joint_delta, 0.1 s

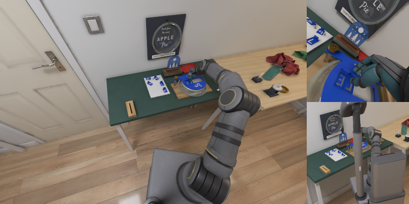R joints 23 51 31 66 -16 31 -9, 675 -8 896, 2 5 -100, 98 19 3, 16, tips 12 25 105, 20 54 105, 5 54 105. Torso joints 497. Base. Camera 13 168 1461, 59 8 -80, 13 -99 0

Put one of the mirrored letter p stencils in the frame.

R500494502496502510501500t500499500i500500500m500500500
